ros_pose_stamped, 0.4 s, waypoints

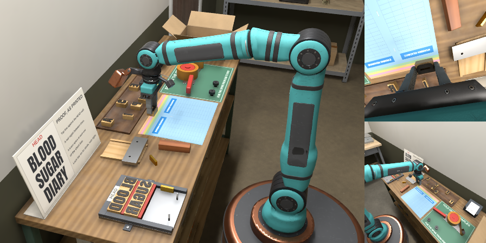R 576 -261 103, 0 0 -100, 42 91 0, 44. Camera 662 1046 942, -13 -81 -57, -99 14 2
pose: {position: {x: 0.5763, y: -0.2614, z: 0.1032}, orientation: {x: 0.217, y: 0.976, z: -0.002, w: 0.000}}
gripper: {position: 0.0440}

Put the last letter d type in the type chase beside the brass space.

pose: {position: {x: 0.5733, y: -0.1247, z: 0.1033}, orientation: {x: 0.469, y: 0.883, z: 0.000, w: 0.001}}
gripper: {position: 0.0331}
